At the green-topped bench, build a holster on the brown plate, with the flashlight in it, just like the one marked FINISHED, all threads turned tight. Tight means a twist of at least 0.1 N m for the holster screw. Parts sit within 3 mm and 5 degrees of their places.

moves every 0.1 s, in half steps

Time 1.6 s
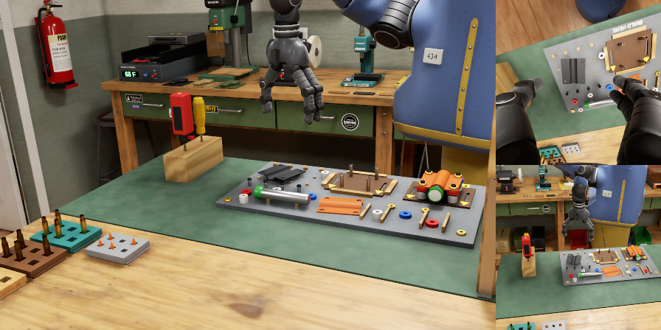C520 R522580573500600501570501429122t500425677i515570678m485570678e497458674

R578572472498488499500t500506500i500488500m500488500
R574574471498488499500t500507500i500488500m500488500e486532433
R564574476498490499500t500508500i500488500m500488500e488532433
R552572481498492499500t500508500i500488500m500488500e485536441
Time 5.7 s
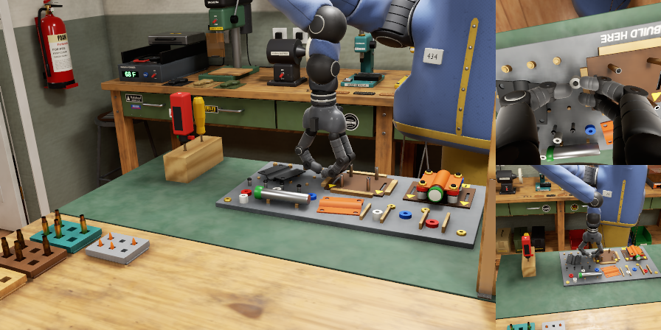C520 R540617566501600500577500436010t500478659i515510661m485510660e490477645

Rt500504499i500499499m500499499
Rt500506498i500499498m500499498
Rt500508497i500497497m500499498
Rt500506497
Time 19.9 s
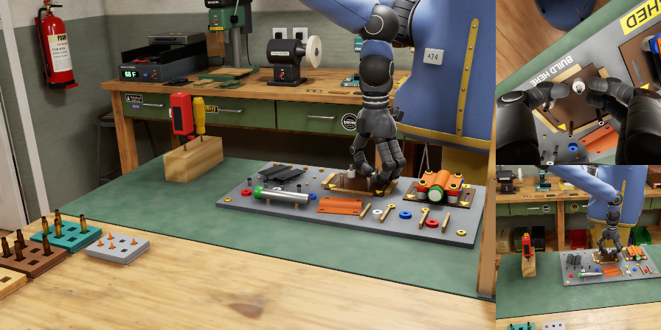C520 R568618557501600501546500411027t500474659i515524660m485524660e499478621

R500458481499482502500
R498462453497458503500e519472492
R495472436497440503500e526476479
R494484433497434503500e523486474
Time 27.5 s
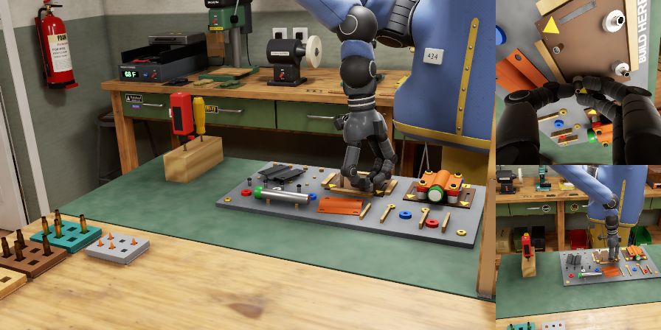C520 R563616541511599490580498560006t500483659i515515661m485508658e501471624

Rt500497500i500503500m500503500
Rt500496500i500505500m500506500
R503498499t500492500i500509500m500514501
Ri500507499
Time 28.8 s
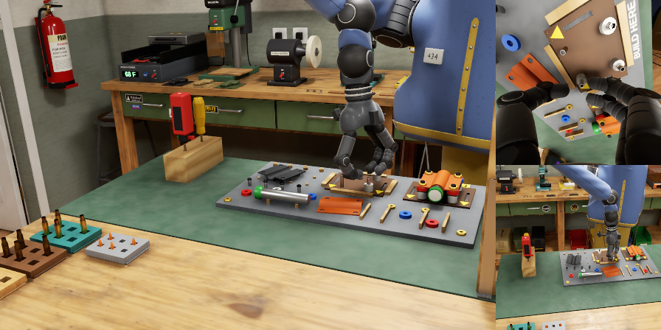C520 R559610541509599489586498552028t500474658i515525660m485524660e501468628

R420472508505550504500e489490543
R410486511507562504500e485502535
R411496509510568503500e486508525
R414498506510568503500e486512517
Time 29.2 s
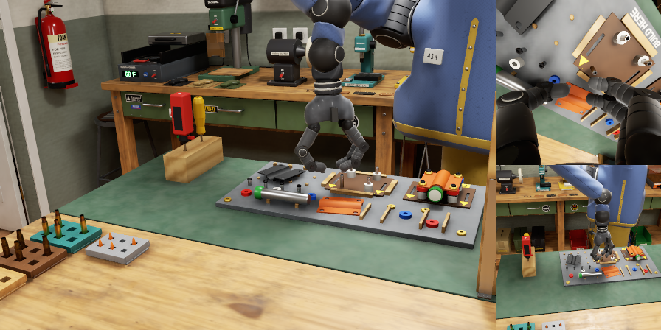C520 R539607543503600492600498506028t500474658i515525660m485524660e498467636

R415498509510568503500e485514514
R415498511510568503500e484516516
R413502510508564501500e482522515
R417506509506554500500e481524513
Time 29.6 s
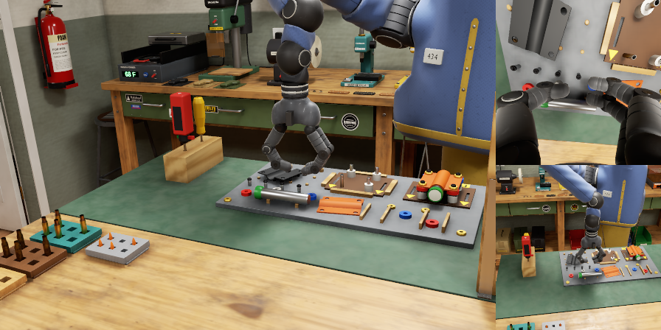C520 R519608545500600498591499458028t500474658i515525660m485524660e495471641

R432512508506542502500
R456520505504526501500
R481518500502514501500
R496508499
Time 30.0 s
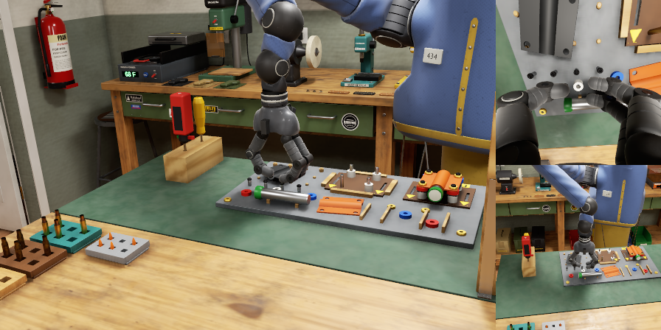C520 R510612546501600501581500442028t500474658i515525660m485524660e492475642

hold
hold
hold
R500500500515476492500
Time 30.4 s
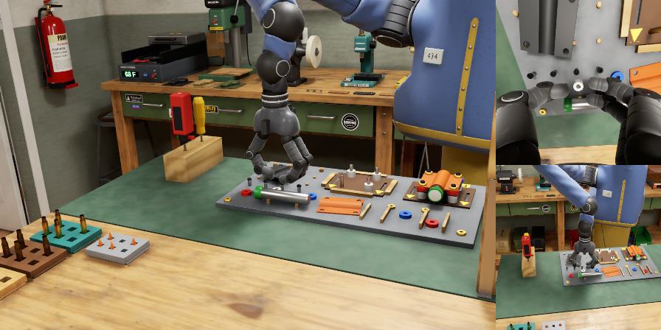C520 R510612547501600502583500444028t500474658i515525660m485524660e492475642

R497504497530454484500e516522423
R498512493534454486500
R502518494529462488500
R505518497516476495500
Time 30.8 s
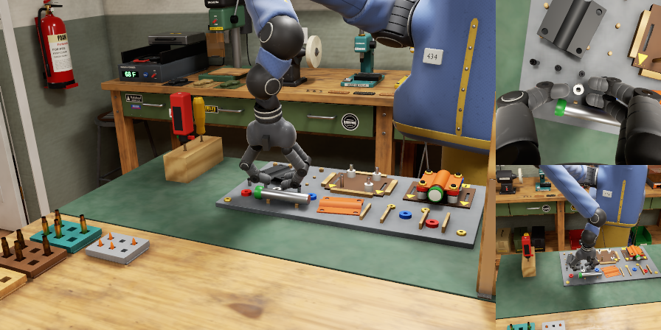C520 R509615546507596525596500473028t500474658i515525660m485524660e498478623

R505518504506492500500
R503510505
R502502501
hold
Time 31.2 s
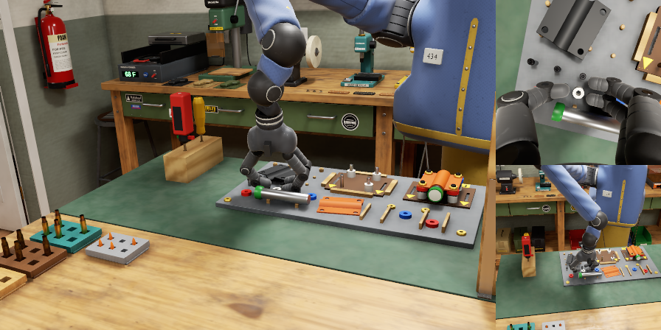C520 R509617547507596527597500474028t500474658i515525660m485524660e499479620

R503498497
hold
hold
Rt500505500i500495500m500495500
hold
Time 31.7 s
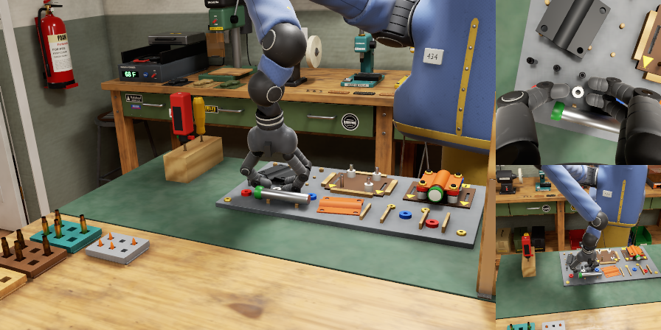C520 R509617546507596527597500474026t500475658i515524660m485523660e499479620

Ri500495500m500495500
Rt500503500i500495500m500495500
Rt500503500i500495500m500495500
Rt500503500i500495500m500495500
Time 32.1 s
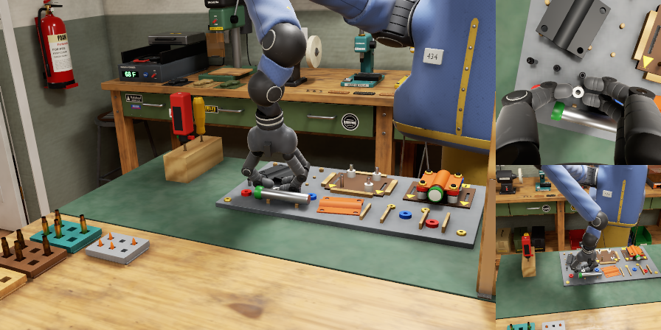C520 R509617546507596527597500474015t500480658i515517660m485517660e499479620

Rt500503500i500495500m500495500
Rt500504500i500499500m500495500
Rt500500499i500499499m500500499
Rt500501498i500498498m500499498
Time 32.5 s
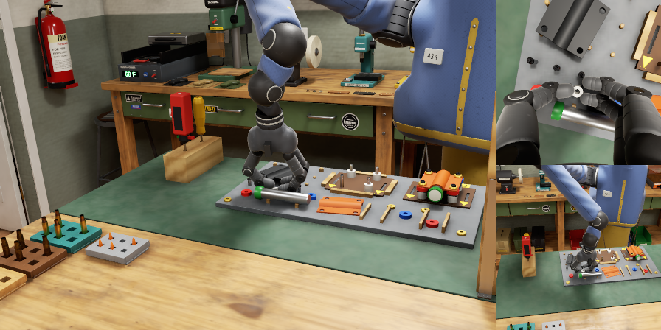C520 R509617546507596527597501474010t500482659i515515660m485514661e499479620

Rt500503497i500497498m500497497
Ri500496498
R504490501500498500500t500504498m500496499
R504474501i500497499
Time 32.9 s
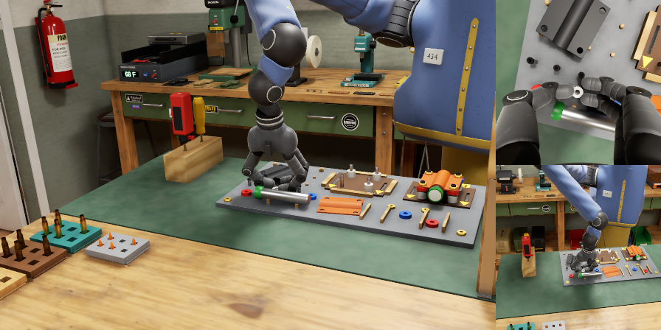C520 R509617546507596527597500474009t500482658i515513659m485515660e499479620

R518460502500492500500
R543452503500484500500i500498500m500495498
R567456507502474501500m500494498
R585468510502468501500t500504499
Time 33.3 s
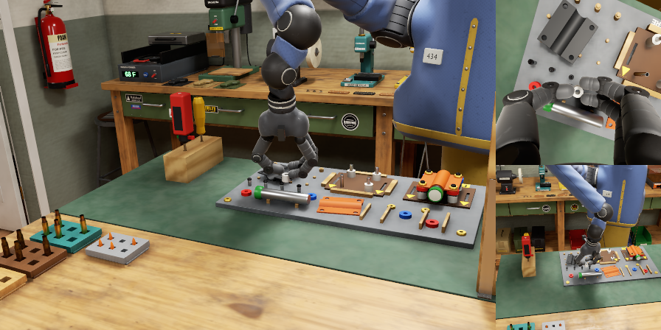C520 R517608547503596527599501486008t500482658i515511658m485515660e503472620

R594480509501464498500e532470479
R595490511501464498500t500505498i500499500m500494497e534474473
R591494510501468498500
R581496509501474498500
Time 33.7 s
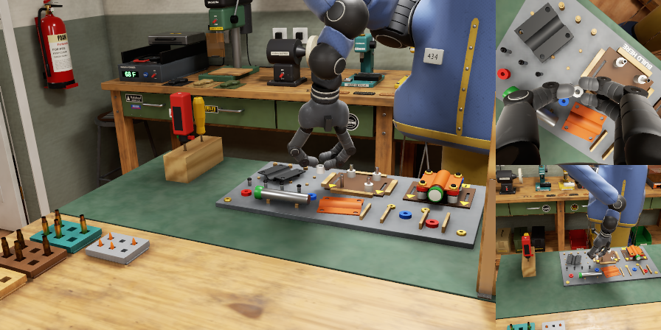C520 R537605550496596527599500513007t500482659i515510658m485515661e510465616

R563500507503482499500
R542506505500490500500
R524506503500496500500
hold
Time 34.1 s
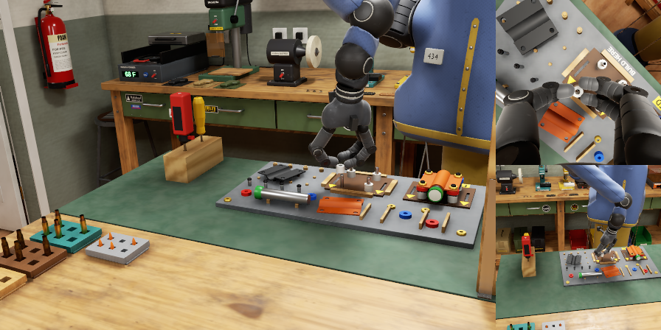C520 R547607551493596527597501522007t500482659i515509658m485515661e513465612

R504498499501500498500
hold
hold
R505502497510500509500
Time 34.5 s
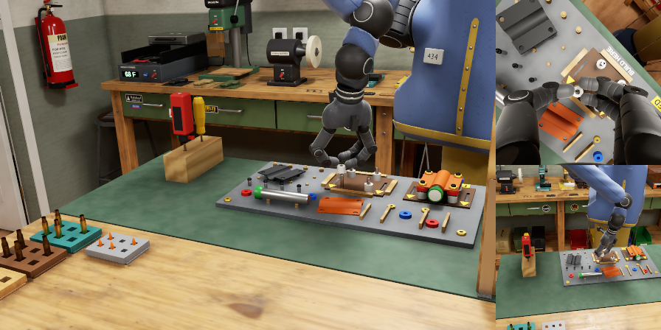C520 R547607551494596527597500522007t500482659i515509658m485515661e513465612

R508508496515500518500e559496428
R510510495512500514500
R504508499
R499506504
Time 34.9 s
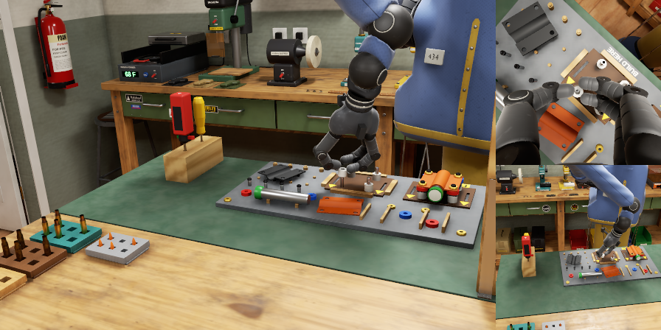C520 R548609550486593535597506522007t500482659i515509658m485515661e521465602

hold
hold
Ri500499500m500493497
hold
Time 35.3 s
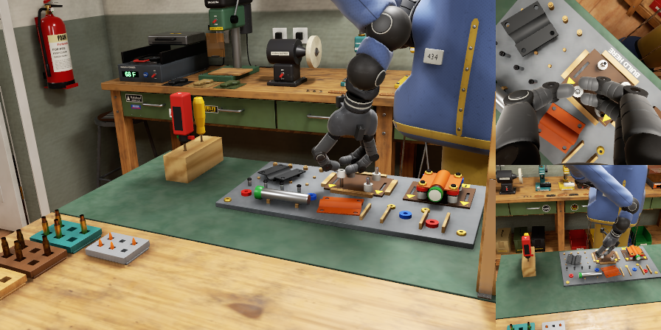C520 R547609551486593535597506522007t500483659i515509658m485515661e521465602

hold
R503514499
R502530501
R502530501
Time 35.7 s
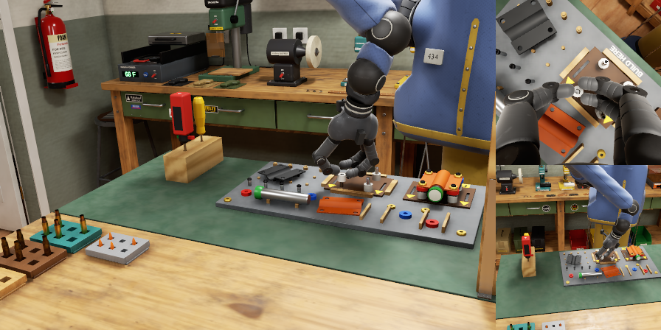C520 R547613551486593535597506522007t500483659i515508658m485515661e520468600

R504520499
R504510501
hold
hold
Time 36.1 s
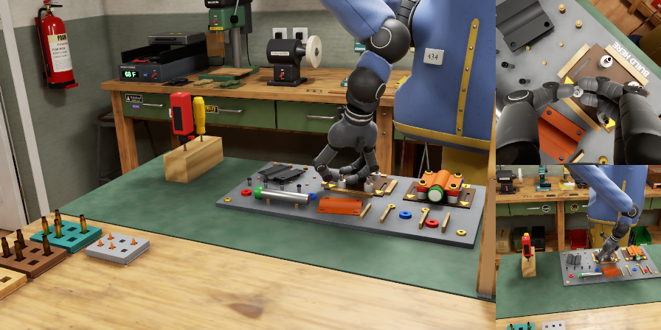C520 R547616551486593535597506522007t500482659i515508658m485515661e519470599

hold
Rt500503499m500496498
Rt500499500m500499500
Rt500498500i500502500m500502500
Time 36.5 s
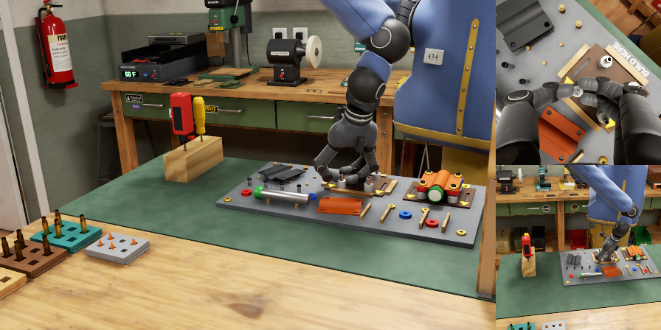C520 R547616551486593535597506522007t500482659i515508658m485514661e519470599

Rt500497500i500503500m500503500
Rt500496500i500505500m500505500
Rt500493500i500511501m500508500
R503498499i500512501m500508499
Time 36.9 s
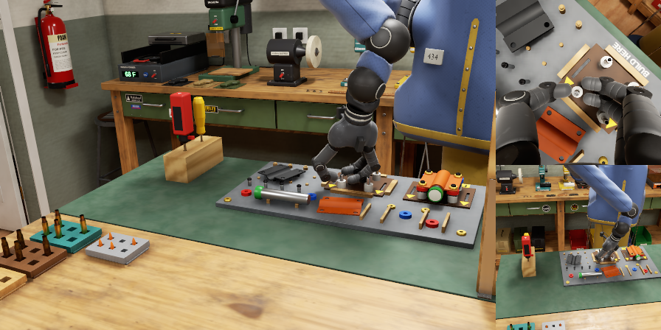C520 R547616551486593535597506522020t500476659i515516659m485521661e519470599

Ri500510501m500505499
hold
hold
hold
hold
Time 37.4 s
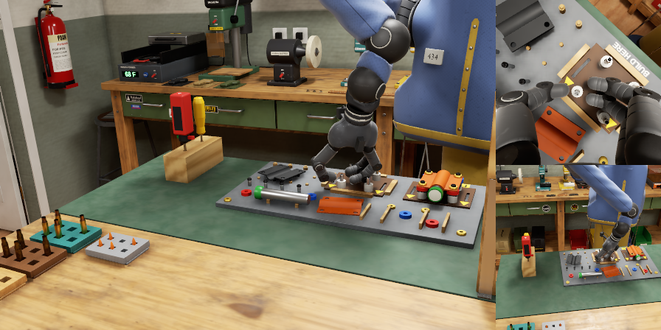C520 R547616551486593535597506522028t500474659i515524660m485524660e519470599

R502488501t500501499
R503468499
R504452499i500500501e512468514
R504446501
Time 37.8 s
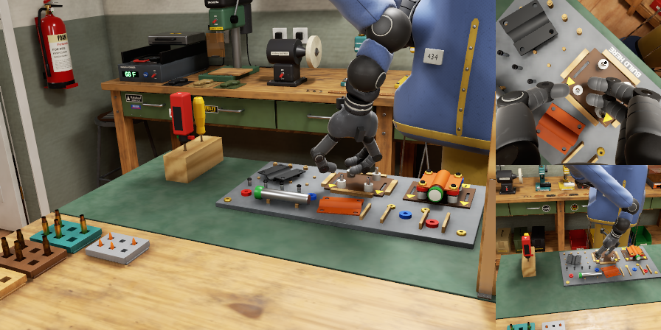C520 R547609551486593535597506523027t500475658i515524660m485524660e520465601

R504456499
R503480499
hold
hold
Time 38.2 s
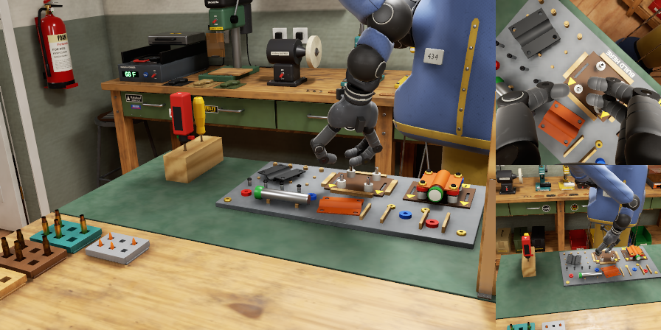C520 R547605551486593535597506522027t500475658i515524660m485524660e521462603

hold
R504484501
R504474501
R504482501
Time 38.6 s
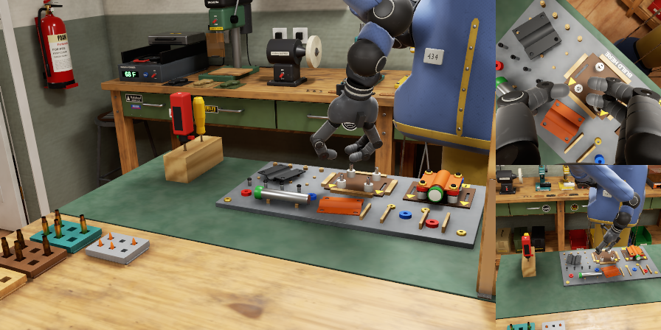C520 R547602551486593535597506522027t500475658i515524660m485524660e522460605

hold
R503498499
hold
Rt500499501i500501500m500501501
Rt500492508i500508507m500508507
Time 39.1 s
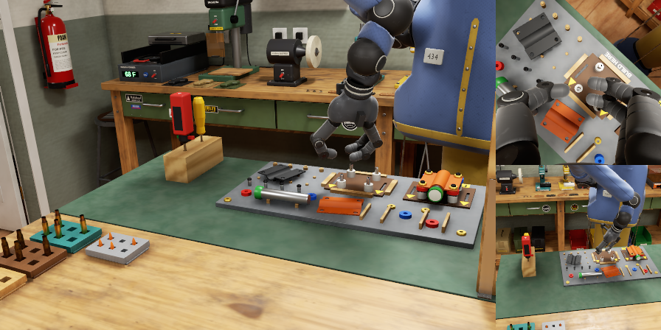C520 R547602551486593535597506522027t500474658i515524660m485524660e522460605

Rt500475517i500528517m500528518
Rt500454520i500551519m500551519
Rt500449512i500556510m500556510
Rt500463502
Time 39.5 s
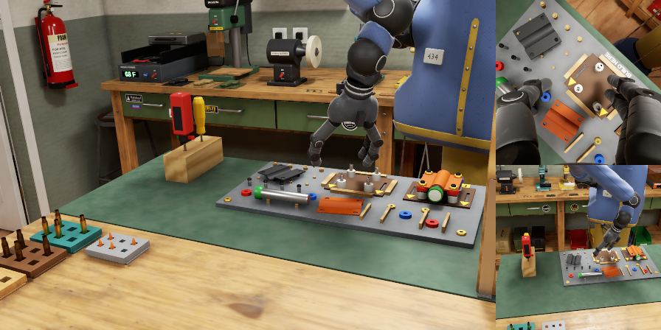C520 R547602551486593535597506522119t500431680i515572681m485572681e522460605

Rt500480497i500519497m500518497
Rt500489497i500506498
Rt500494498
R499498502500502500500t500503499i500496499m500497499
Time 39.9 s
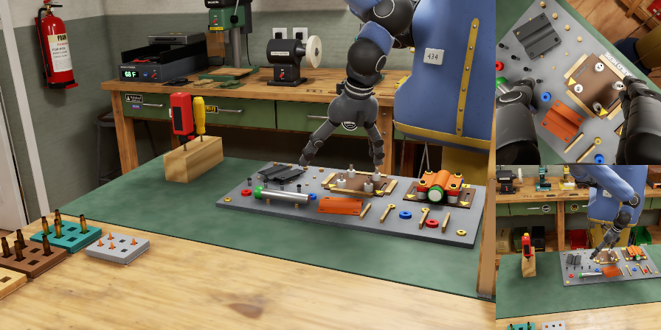C520 R547602551486593535597506522152t500409677i515590678m485590678e522460605

R486498510496508499500t500512500i500488500m500489500
R470498522492518499500t500512500i500489500m500489500e462502547
R454498534486532498500t500510500i500489500m500489500e445496579
R445496539480542496500t500507499i500489499m500490499e425506610
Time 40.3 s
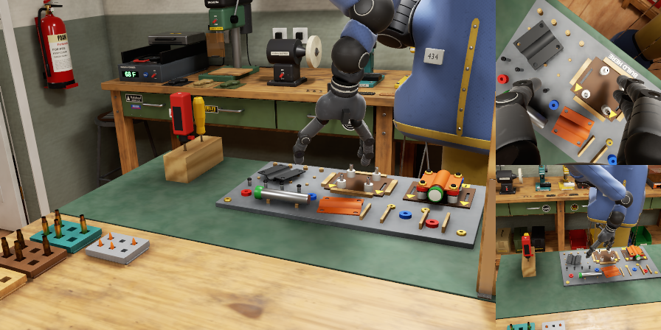C520 R541602555491595531599506508133t500422677i515577679m485577679e514460615

R442494543475548498500t500506500i500489500m500490500e415522628
R442496543475552500500t500505500i500489500m500489500e417530635
R443496541474554502500t500506500i500488500m500488500e430530635
R445498541473556506500t500507500i500488500m500489500e440532634
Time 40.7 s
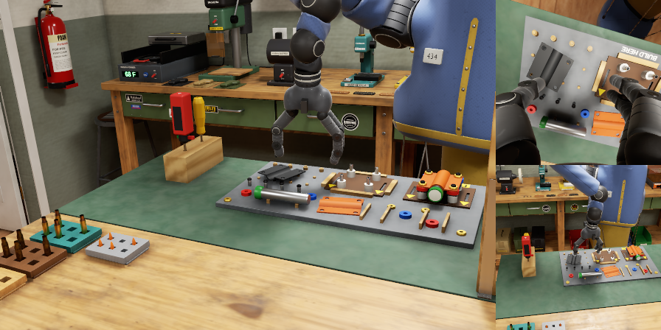C520 R527602564501599514595504468112t500429677i515563678m485564678e497464645

R447502542476552509500t500508500i500488500m500489500e453532621
R447506540480546510500t500508500i500488500m500488500e462530605
R457514528485536508500t500509500i500489500m500488500e475526572
R476520517490522505500t500509500i500495500m500495500
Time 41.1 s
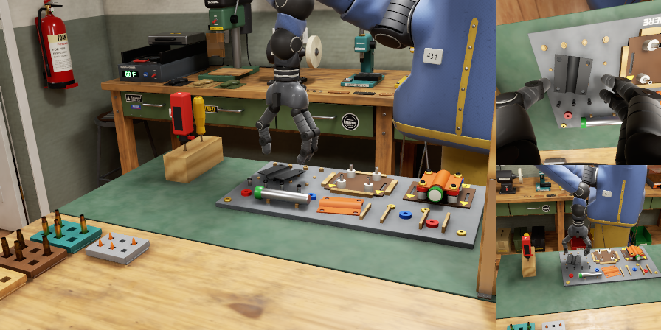C520 R516604572497600498577501437088t500439677i515549678m485550678e489470667

R491514508496510505500t500509500i500496500m500495500
R499504504t500509500
R502498501t500510500
R502496501500500500500t500502500i500496500m500497500
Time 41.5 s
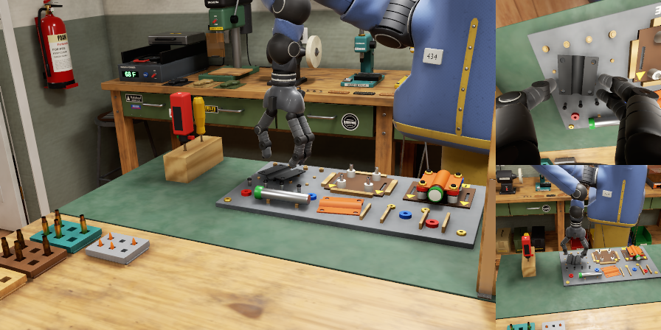C520 R514606573494600496574502433073t500450677i515545678m485546678e489472668

R502498501t500501500i500499500m500499500
R504510501t500502500i500499500m500499500
R504526501t500506499i500497499m500497499
R502530501t500503500i500501500m500500499
